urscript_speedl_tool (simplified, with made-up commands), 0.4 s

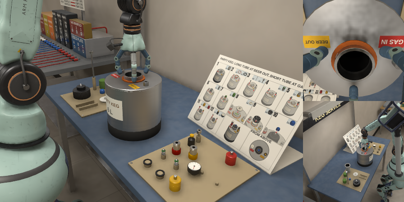R -66 330 928, 0 100 1, -11 -1 99, 96, tips 0 -55 146, 48 29 147, -49 28 147. Base. Camera 556, 0 43 90, 100 -1 0

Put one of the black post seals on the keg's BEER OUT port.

speedl(in_tool([0.000, 0.000, -0.028, 0.00, 0.00, 0.00]), a=5)
rq_move(83)
set_thumb([0.000, 0.000, 0.000])
set_index([0.000, 0.000, 0.000])
set_middle([0.000, 0.000, 0.000])
set_base([0.000, 0.000, 0.000])
